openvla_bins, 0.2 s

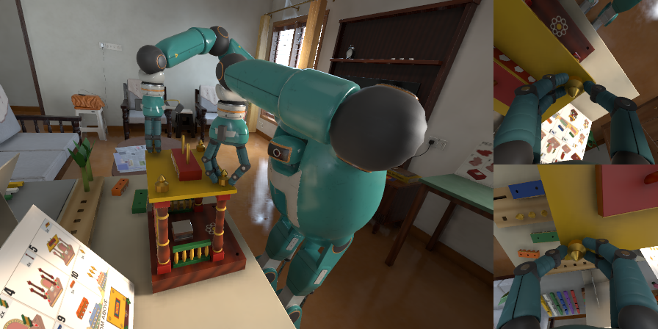R -277 -58 685, -12 92 38, 28 40 -88, 22, tips 0 -20 145, 12 18 147, -12 19 147. L -52 30 548, -12 91 39, 92 25 -30, 22, tips 0 20 146, 12 -18 146, -12 -20 147. Base. Camera 539, 12 -92 -38

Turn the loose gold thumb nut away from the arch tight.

128 128 128 137 71 105 57 128 125 128 128 131 128 128 131 128 128 128 128 136 70 104 57 128 131 128 128 125 128 128 125 128 128 128 128
